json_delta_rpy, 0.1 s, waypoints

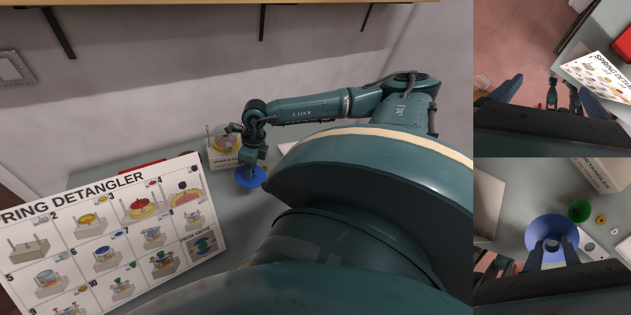R 305 -415 125, 0 0 -100, 26 -96 0, 35. L 464 230 390, 0 0 -100, 0 -100 0, 110. Base. Head -51 41. Camera 82 -65 551, 47 -58 -66, -78 -63 0

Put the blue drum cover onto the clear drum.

{"right": {"position": {"x": 79.5, "y": -41.2, "z": 49.0}, "rotation": {"roll": 0.3, "pitch": 0.1, "yaw": 14.8}, "grip": 0.26}, "left": {"position": {"x": 0.0, "y": 0.1, "z": 0.0}}, "base": {"forward": 0.5, "left": 0.5, "turn_left": 0.0}, "head": {"pan": 0.2, "tilt": -0.1}}
